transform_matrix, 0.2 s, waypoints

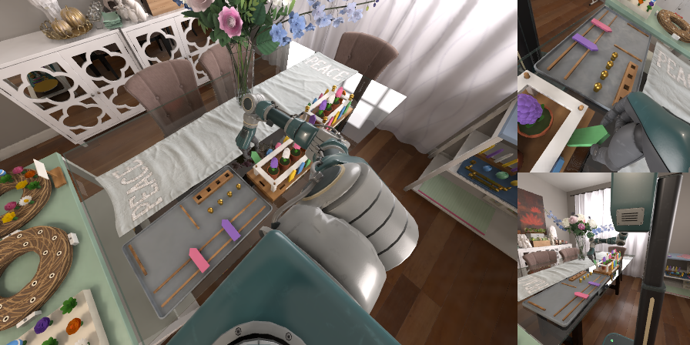R 441 -368 113, -20 -19 -96, 2 98 -20, 17, tips 15 24 124, 14 69 125, 7 44 66, -10 42 58, -22 40 53. Base. Head -46 60. Camera 99 -53 754, 34 -35 -87, -72 -69 0
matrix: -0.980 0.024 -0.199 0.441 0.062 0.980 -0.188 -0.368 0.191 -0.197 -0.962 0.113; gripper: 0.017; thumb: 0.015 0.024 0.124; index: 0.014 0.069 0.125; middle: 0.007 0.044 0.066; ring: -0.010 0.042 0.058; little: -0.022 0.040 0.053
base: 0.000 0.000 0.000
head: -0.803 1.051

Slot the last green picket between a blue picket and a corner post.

matrix: -0.990 0.027 -0.139 0.442 0.053 0.980 -0.190 -0.367 0.131 -0.195 -0.972 0.112; gripper: 0.003; thumb: 0.015 0.030 0.124; index: 0.016 0.062 0.124
head: -0.797 1.049
